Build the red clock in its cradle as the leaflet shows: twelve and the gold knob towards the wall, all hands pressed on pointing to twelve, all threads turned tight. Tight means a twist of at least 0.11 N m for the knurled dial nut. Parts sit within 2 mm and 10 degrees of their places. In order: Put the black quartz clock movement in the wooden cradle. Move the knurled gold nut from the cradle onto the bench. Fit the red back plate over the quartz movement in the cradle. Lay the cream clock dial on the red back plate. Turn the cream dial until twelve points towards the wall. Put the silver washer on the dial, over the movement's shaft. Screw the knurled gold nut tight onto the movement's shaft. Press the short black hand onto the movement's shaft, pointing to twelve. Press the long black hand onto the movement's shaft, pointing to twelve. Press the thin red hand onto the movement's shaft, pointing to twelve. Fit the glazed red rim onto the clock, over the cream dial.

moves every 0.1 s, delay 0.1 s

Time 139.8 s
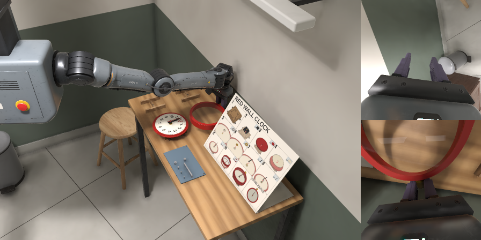C543 R549806608500600500428500569021e477732560 L288804621496557582482580443050e294767486

R500479500e501479500 L500480500e500480500
R500480499e501480500 L500480500e500480500
R500481499e500479500 L500481500e500480500
R500480500e500479500 L500481500e500479500
R500479501e500478500 L500481500e500479500
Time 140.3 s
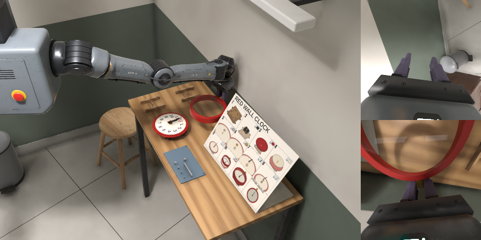C543 R549796608500600500428500569021e477721561 L288793621496557582482580443050e294756486

R500483500e501477501 L500485500e499480500
R500491500e501482501 L500491500e499486500
Re500493502
hold
hold
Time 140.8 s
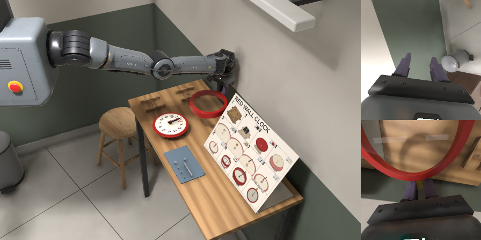C543 R549789608500600500428500569021e477712561 L288787621496557582482580443050e293748486

hold
L501500500
R494500498499501500500
R485502495499504500500e489524489
R475505490500506501500
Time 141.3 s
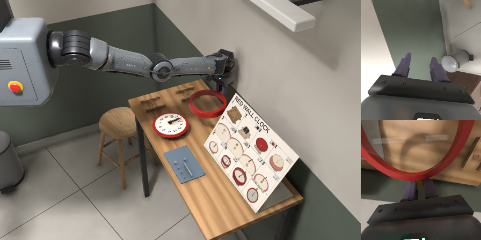C543 R547789608500600500429500570021e476714560 L289787621496557582482580443050e293748486

R468506486500508501500
R464507484500510501500
R462507483499511500500
R463507483499511500500
R463507484499510501500
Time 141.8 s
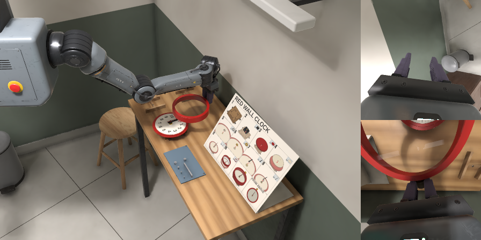C543 R529793600501600500442501582021e459737554 L288787621496557582482580443050e294748486

R463507485500509501500
R466508486500508501500
R471508488499507501500
R478506491499505501500
R486504495
